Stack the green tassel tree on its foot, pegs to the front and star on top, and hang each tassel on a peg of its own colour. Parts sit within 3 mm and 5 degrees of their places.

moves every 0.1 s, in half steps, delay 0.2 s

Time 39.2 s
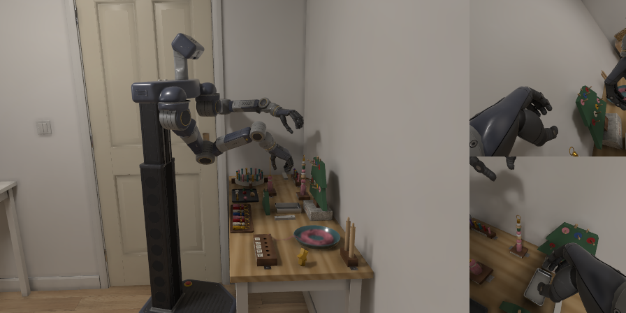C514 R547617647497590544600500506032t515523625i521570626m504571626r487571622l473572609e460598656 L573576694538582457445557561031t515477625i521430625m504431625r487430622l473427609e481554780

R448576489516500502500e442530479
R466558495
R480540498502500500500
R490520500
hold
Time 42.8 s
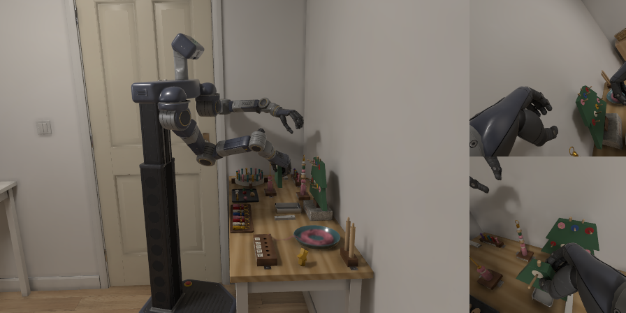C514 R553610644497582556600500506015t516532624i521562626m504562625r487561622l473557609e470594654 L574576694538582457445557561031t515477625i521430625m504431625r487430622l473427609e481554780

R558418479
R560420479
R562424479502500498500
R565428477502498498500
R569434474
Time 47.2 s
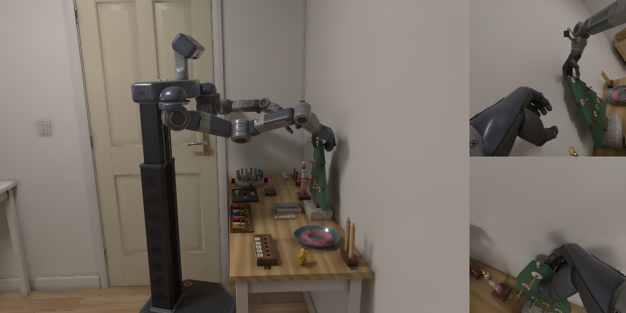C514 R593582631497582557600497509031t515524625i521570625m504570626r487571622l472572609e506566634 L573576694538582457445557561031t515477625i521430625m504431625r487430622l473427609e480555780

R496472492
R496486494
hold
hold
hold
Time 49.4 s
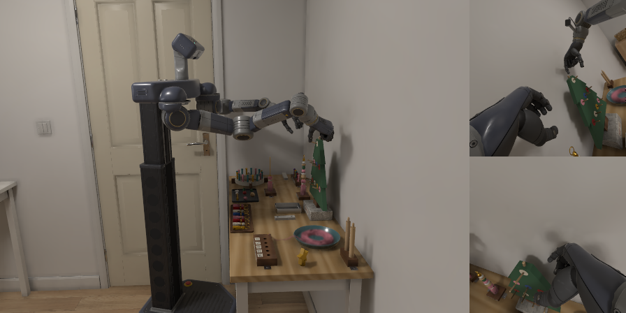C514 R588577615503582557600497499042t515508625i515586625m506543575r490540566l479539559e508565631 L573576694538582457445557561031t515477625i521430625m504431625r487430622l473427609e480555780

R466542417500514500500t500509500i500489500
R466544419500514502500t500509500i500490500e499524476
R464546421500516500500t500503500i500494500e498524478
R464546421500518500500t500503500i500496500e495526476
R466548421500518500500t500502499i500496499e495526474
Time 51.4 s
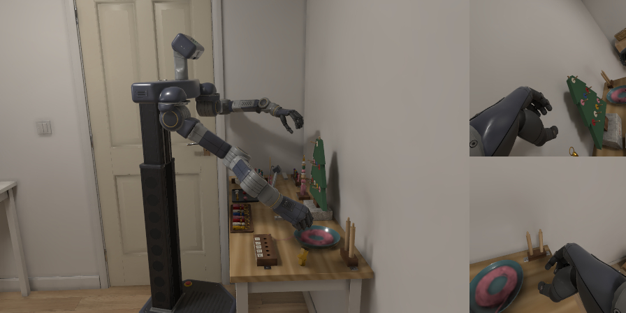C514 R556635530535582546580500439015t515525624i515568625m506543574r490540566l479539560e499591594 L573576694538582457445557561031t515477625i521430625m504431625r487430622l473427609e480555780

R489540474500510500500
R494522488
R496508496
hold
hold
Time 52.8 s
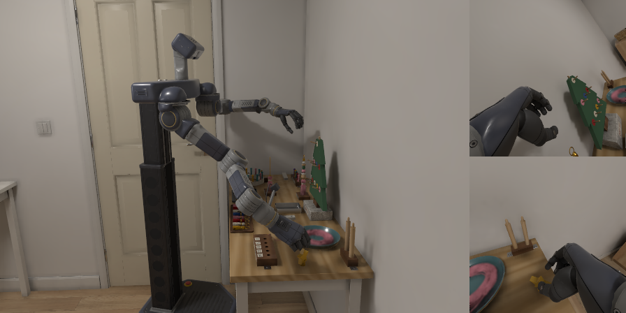C514 R554645523538582543575500434015t515525624i515568625m506543574r490540566l479539560e497592590 L573576694538582457445557561031t515477625i521430625m504431625r487430622l473427609e480555780

R504534508
R504540508
R504538508500502502500
R502530506t500505500i500496500
R502518504t500506500
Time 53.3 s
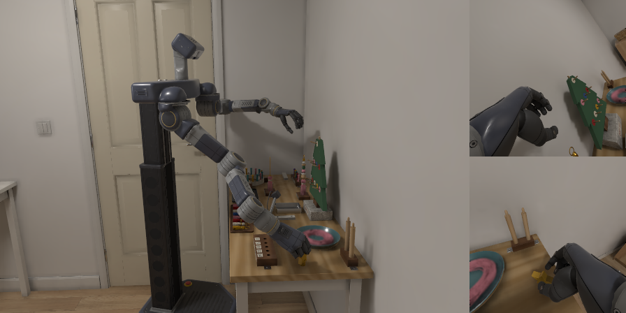C514 R555654525538582543575500434015t515525624i515568625m506543574r490540566l479539560e495594590 L573576694538582457445557561031t515477625i521430625m504431625r487430622l473427609e480555780

R500510502t500506500i500495500
Rt500505500i500495500
Rt500505500i500495500
Rt500505500i501495500
Rt500505500i501495500
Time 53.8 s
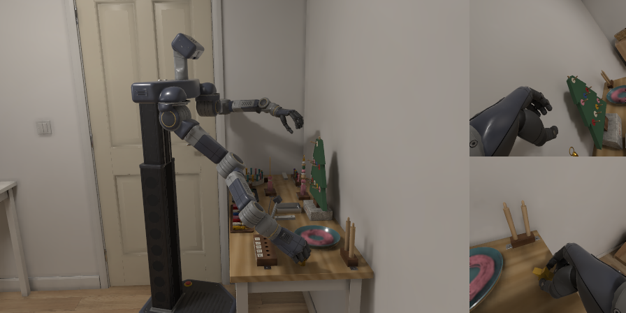C514 R556657526537582543575501434004t515533625i515561626m506543574r490540566l479539560e495595590 L573576694538582457445557561031t515477625i521430625m504431625r487430622l473427609e480555780

Rt500504498i501495498
Rt500509497i501491497m500500497r500500498l500500498
Rt501513495i502487495r500500497
Ri502488496m500500497l500500497
R498496500t502513496i502487496m500500497r500500497
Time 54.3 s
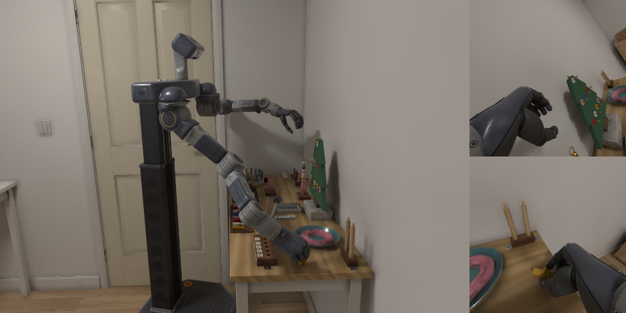C514 R556657526537582543575501434002t515535624i516559625m506544572r490540564l479539558e495595590 L573576694538582457445557561031t515477625i521430625m504431625r487430622l473427609e480555780

R498488502m500500497r500500497l501501498
R500474506500498498500m500500497r500500497l501501498
R504454518500494498500
R509438530500492500500m500500497r500500497l500500498e519484530
R515428546500488500500
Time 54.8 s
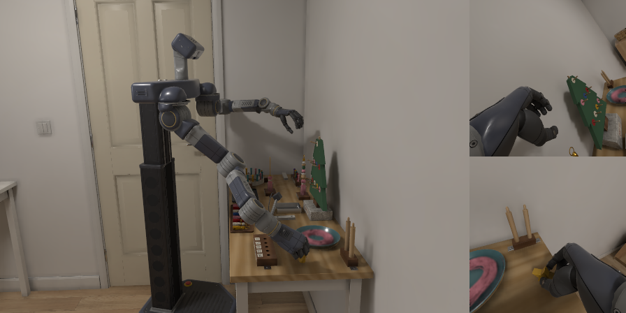C514 R557652528537582544576500435001t515535624i516559626m506544568r490540560l479540555e496595593 L573576693538582457445557561031t515477625i521430625m504431625r487430622l473427609e480555780

R519422558500486500500m500500497r500501497l500500498
R521424566500486500500
R524426567500486500500m500501498l500501498
R524430569502484500500e517478542
R524432571502484500500t502513496m500501498r499501499
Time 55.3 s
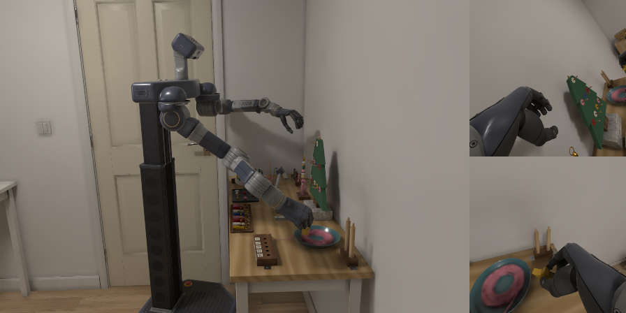C514 R563629546531582547584500446002t515535624i516559626m506544564r491541557l479541552e500591605 L573576694538582457445557561031t515477625i521430625m504431625r487430622l473427609e480555780

R524432571502486500500
R524432571500484500500
R524434573500484500500r500502499
R526434573502484500500e511470536
R526434573502484500500e511468534
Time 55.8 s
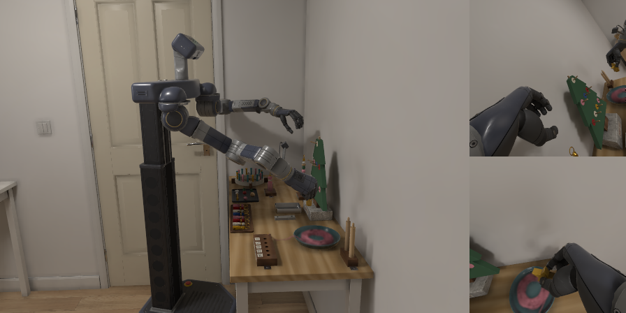C514 R569612565524582551591500458002t515535624i516559626m506545563r490542556l478541551e503585617 L573576694538582457445557561031t515477625i521430625m504431625r487430622l473427609e480555780

R526434573500484500500e509470530
R524436573500484500500e509470530
R524436575502484500500e509468528
R526438575502484500500e507468526
R526438575500484500500e507466524
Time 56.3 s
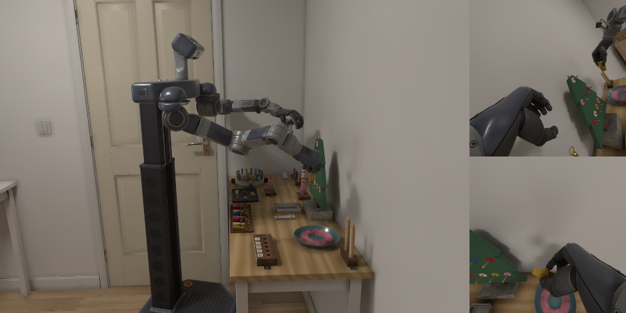C514 R577593588515582555596500473002t515535624i516559626m506545562r490543556l478541551e505577626 L573576694538582457445557561031t515477625i521430625m504431625r487430622l473427609e480555780

R526438575500484498500e505466524
R526438575500484498500e504464522
R526438577502486500500e504462520
R526442577502486500500e504462518
R526444579500486500500e504460516
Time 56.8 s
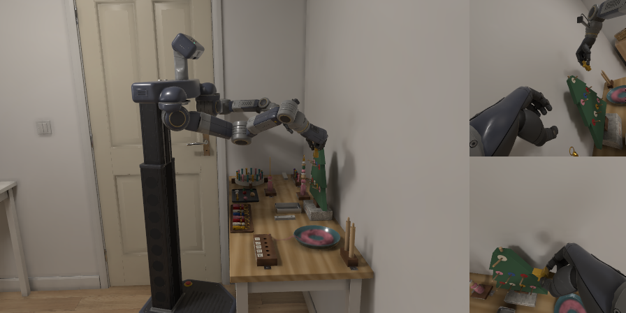C514 R584577608508582557599500486002t515535624i516559626m506545562r490543556l478541551e507567633 L573576694538582457445557561031t515477625i521430625m504431625r487430622l473427609e480555780

R526446579500486500500
R524456577500486498500
R522468572502486498500
R517480556502490500500
R511490534500494500500
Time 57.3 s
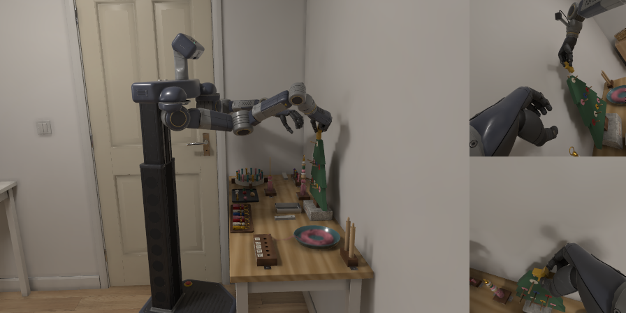C514 R591565630500582557600500500002t515535624i516559626m506545562r490543556l478541551e507557636 L573576694538582457445557561031t515477625i521430625m504431625r487430622l473427609e480555780

R502496516
hold
hold
hold
R498500498
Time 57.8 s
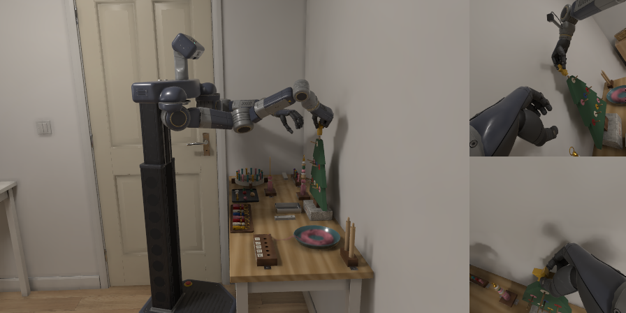C514 R593564635498582557600500503002t515535624i516559626m506545562r490543556l478541551e507556637 L573576694538582457445557561031t515477625i521430625m504431625r487430622l473427609e480554780

hold
Rt503513496
R496500496500500498500
R496502494
R496504496500502498500
R496506496
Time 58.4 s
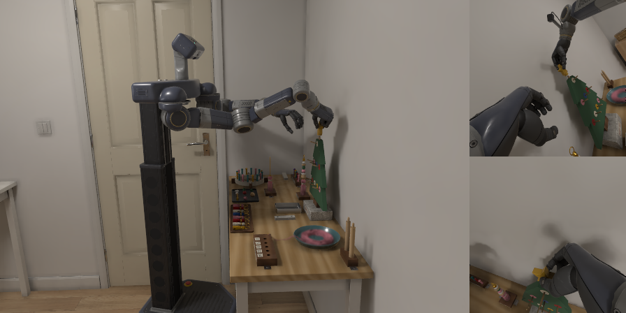C514 R593564635499582557600500503002t516535624i516559626m506545562r490543556l478541551e507557637 L574576694538582457445557561031t515477625i521430625m504431625r487430622l473427609e480555780

R496508498
R496510498
R496514498
R496514498
R496510498
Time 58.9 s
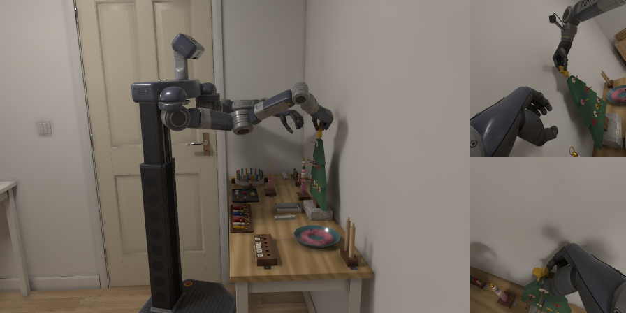C514 R593567635500582557600499502002t516535624i516559626m506545562r490543556l478541551e506559638 L573576694538582457445557561031t515477625i521430625m504431625r487430622l473427609e480555780

R496506498
hold
hold
hold
Rt501510497i502490496
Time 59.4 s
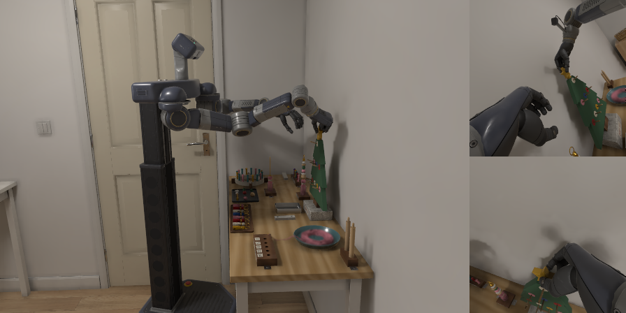C514 R593569635500582557600499502002t517535624i516558626m506545562r490543556l478541551e506560638 L573576694538582457445557561031t515477625i521430625m504431625r487430622l473427609e480555780

Rt500503499i500497499
Rt500499500i500501500
Rt500498500i499502500
Rt500497500i500503500
Rt500496500i499504500
Rt499493500i499507500m500499505r500498504l500500503
Rt499495500m500499504l500499503
Ri500503500m500499508r500498507l501498506
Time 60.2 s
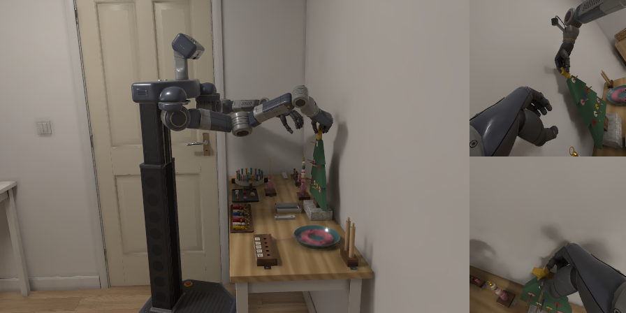C514 R593569635499582557600499502009t516530624i515563626m506545563r490543556l478541551e506560638 L574576694538582457445557561031t515477625i521430625m504431625r487430622l473427609e480555780

Rm500500505
R498498498r500500504l500500503
Rm500500502r500500502l500500502
Rm500500502r500500502l500500502
Rm500500502r500500502
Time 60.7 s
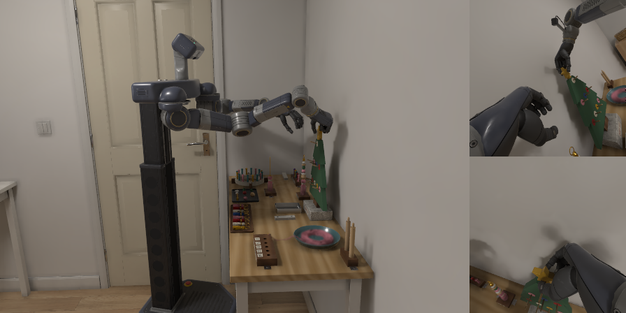C514 R593569635500582557600499502015t515526624i515568626m507544571r490541564l478540558e506560638 L573576694538582457445557561031t515477625i521430625m504431625r487430622l473427609e480555780

Rm500500502
hold
Rm500500502
hold
R496498498
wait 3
Lt500503501i499495502m500503498r500501500
Lt500514502i498483503m500517486r501511495l501506499
Lt500526500i496472500m501524469r502528475l504523490
Lt500530498i495472497m502521460r502528458l506532472
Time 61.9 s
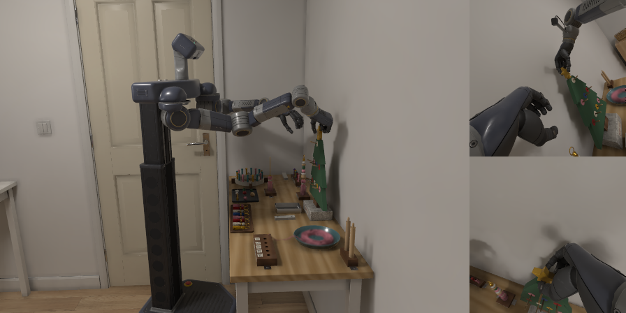C514 R593569635500582557600499502015t515526624i515567626m507543575r490541566l478539559e506560638 L573576694538582457445557561034t515478625i521427627m504433624r487430621l473428609e480555780

Lt500523497i496481496m501508469r502516455l505526458
Lm501500482r501504473l502511466
Lm500500491l500502482
Lr500500498
R496498496 Lt500494501i500504501r500499496l500499495
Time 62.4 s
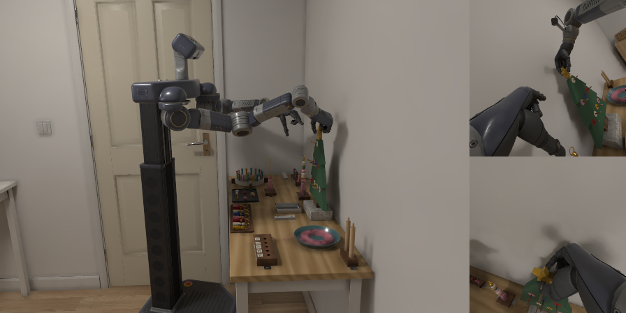C514 R593569635500582557600499502015t515526624i515567626m507543575r490541566l478539559e506560638 L573576694538582457445557561072t515512623i515395624m506455578r490460570l479462566e480555780

R496490494 Lt500485501i500512501
R496478492e504482498 Lt500484501i500512501
R496462488 Lt500487500i500509499
R496452480 Lt500487500i499509499
R491452462 Lt500486500i499511500
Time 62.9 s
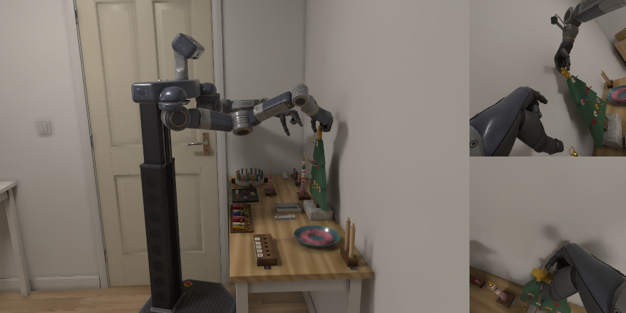C514 R593564633500582557600499502015t515526624i515567626m507543575r490541566l478539559e507557637 L574576694538582457445557561048t515496624i515409626m506457575r490460566l478461560e480555781

R487462442 Lt500486500i500513500
R480480428 Lt500489500i500512500
R478496424 Lt500492500i500512500
R483506438 Lt500492500i500511500
R487508458 Lt501498499i501506499m500500499
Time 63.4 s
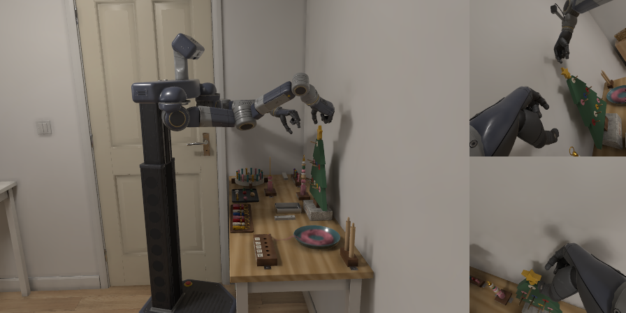C514 R590557618500582557600499502015t515526624i515567626m507543575r490541566l478539559e511552628 L573576694538582457445557561021t515478624i515427625m506457575r490460566l478461560e480555780

R492504480e502498492 Lt501500500i500503500
R494500494e500494500 Lt500499500i500503500
Lt500490498i501511498m500500498r500500498l501500498
Lt500499500i500501500m500500501r500501500l501500500
Lt501493499i501507498m500499500r500500499l500500499
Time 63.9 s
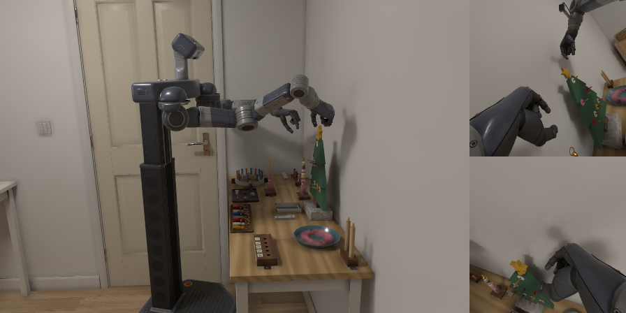C514 R588558612500582557600499502015t515526624i515567626m507543575r490541566l478539559e512552626 L573576694538582457445557561014t515474624i515434625m506457574r490460566l478461560e480555781

R498500498 Lt500503501i499495501m500500502r500500501l500500501
R498500498 L498498496
R498500498 L498498496m500500501
hold
hold
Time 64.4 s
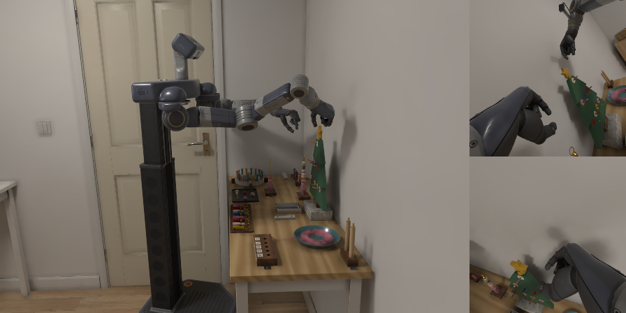C514 R588558612500582557600499502015t515526624i515567626m507543575r490541566l478539559e512552626 L574576693538582457445557561010t515471624i516436625m506457575r490460566l479461559e481554780

hold
B499496500
L496498498 B499488500
B498480500
B497472500
B496464500
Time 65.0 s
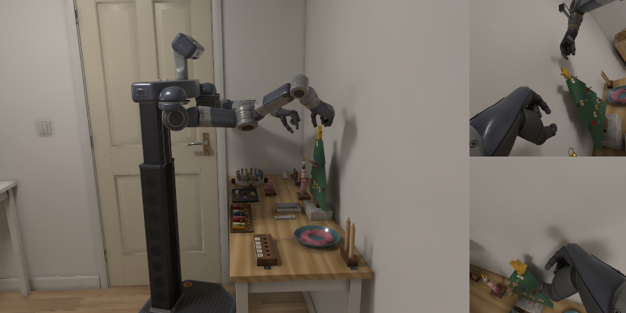C514 R588558610499583556600499502015t515526624i515567626m507543575r490541566l478539559e510552621 L573576691538582457445557561011t515472624i515435625m506456575r490460566l479461560e479554776

B495457500
B494452500
B494446501
B494441501
B493438500
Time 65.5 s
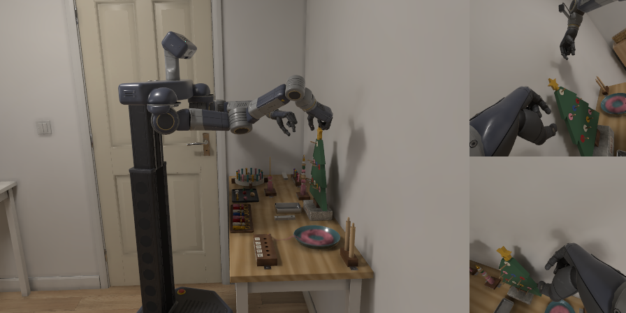C514 R579558587500582557600499502015t515526624i515567626m507543575r490541566l478539559e502552598 L564576669538582457445557561011t515472624i515435625m506456575r490460566l479461560e470554753

B493435500
B493433500
B492432500
B492432500
B492433501
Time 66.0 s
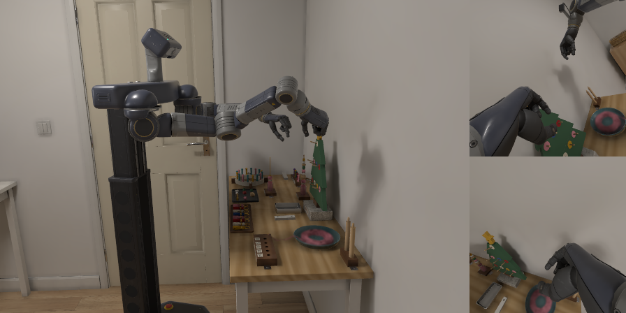C514 R567558554499582557600499502015t515526624i515567626m507543575r490541566l478539559e489552564 L552576635538582457445557561011t515472624i515435625m506456575r490460566l479461560e458554718

B493435501
B493438500
R498500500 B494442500
B494447500
B494452500
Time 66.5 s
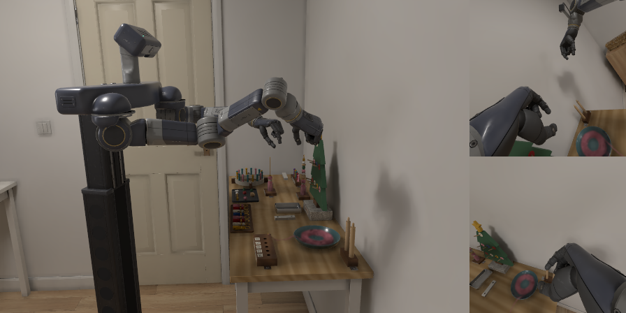C514 R555558519499582557600499502015t515526624i515567626m507543575r490541566l478539559e477552530 L540576600538582457445557561011t515472624i515435625m506456575r490460566l479461560e445555684

B495458500
B496465500
B497473500
B498481500
B499489500
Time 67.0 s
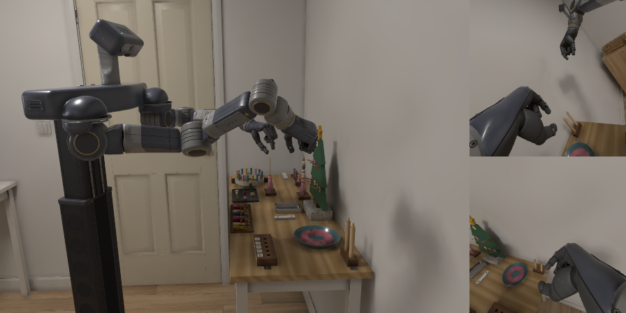C514 R546558496499582557600499502015t515526624i515567626m507543575r490541566l478539559e469552509 L531576577538582458445557561011t515472624i515435625m506456575r490460566l479461560e438554664

hold
hold
hold
hold
hold
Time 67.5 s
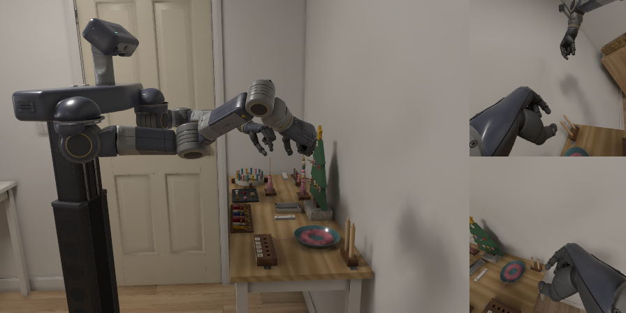C514 R546558493499582557600499502015t515526624i515567626m507543575r490541566l478539559e469552507 L530576574538582457445557561011t515472624i515435625m506456575r490460566l479461560e437554661

hold
hold
hold
hold
L492498514
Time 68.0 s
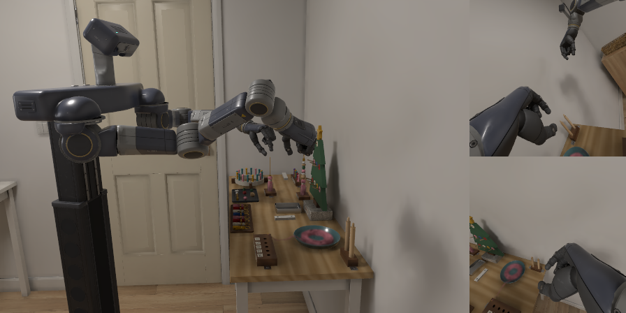C514 R545558493499582557600499502015t515526624i515567626m507543575r490541566l478539559e469552507 L530576574538582457445557561011t515472624i515435625m506456575r490460566l479461560e437554661

L487500532
L481502556500498500500
L476506579500494500500e440532501
R496498498 L472510591502486504500
L470514587504480506500
